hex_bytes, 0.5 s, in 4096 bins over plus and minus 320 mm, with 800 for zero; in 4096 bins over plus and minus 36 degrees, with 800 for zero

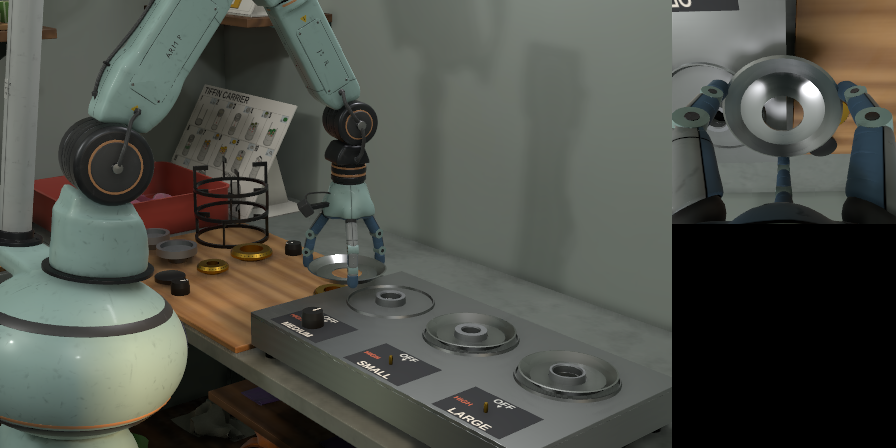R 21 557 1618, -1 100 0, -13 0 99, 129, tips 0 -74 148, 62 35 149, -63 36 149. Base. Camera 673, 0 29 96, 100 -1 0

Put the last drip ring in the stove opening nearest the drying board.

69C6407F7800800800310800800800800800800800800800800800800
